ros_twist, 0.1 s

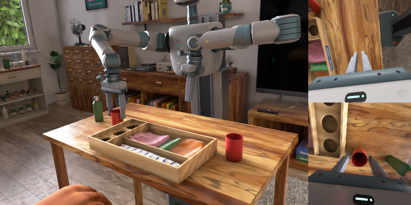R 652 -106 66, 0 0 -100, 0 -100 0, 74. L 439 170 132, 0 -17 -99, -100 0 0, 16. Base. Camera 1425 802 460, -73 -63 -28, -64 77 -6

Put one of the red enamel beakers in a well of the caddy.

right_twist: {linear: {x: 0.001, y: -0.001, z: 0.005}, angular: {x: 0.00, y: 0.00, z: -0.08}}
right_gripper: {position: 0.071}
left_twist: {linear: {x: 0.000, y: 0.000, z: 0.000}, angular: {x: 0.00, y: 0.00, z: 0.00}}
left_gripper: {position: 0.016}
cmd_vel: {linear: {x: 0.000, y: 0.000}, angular: {z: 0.00}}
